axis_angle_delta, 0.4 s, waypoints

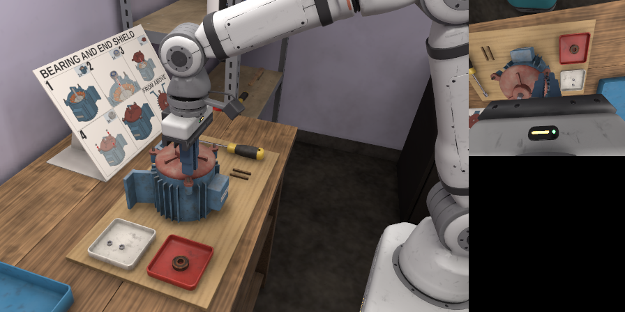R 543 149 179, -1 0 -100, -13 99 0, 9. Camera 227 622 602, 35 -74 -57, -89 -46 5

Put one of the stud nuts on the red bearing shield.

position: 0.2 0.1 -0.5; rotation: 0.13 0.70 0.70 0.1; gripper: 0.0
